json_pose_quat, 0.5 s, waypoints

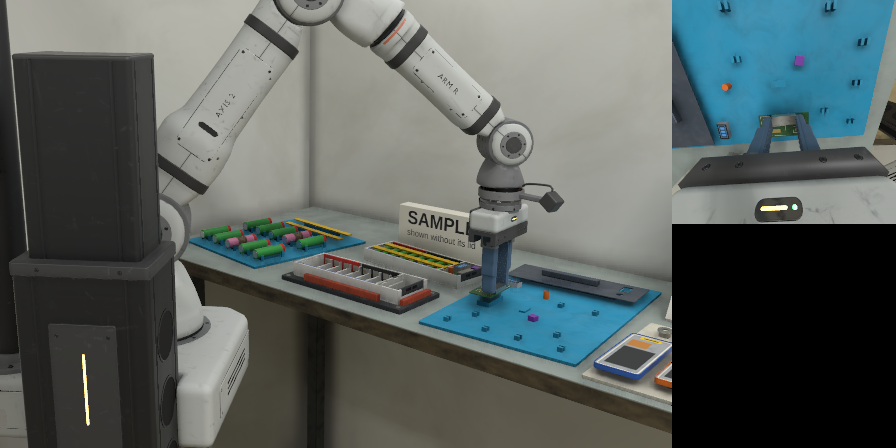R 181 -516 863, 0 0 -100, -84 55 0, 33. Camera -1035 -352 1257, 97 7 -25, 8 -100 1
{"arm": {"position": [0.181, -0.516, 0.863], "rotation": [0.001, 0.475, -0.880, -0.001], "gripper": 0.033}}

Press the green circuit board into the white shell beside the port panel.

{"arm": {"position": [0.188, -0.424, 0.883], "rotation": [-0.003, 0.460, -0.888, -0.001], "gripper": 0.009}}
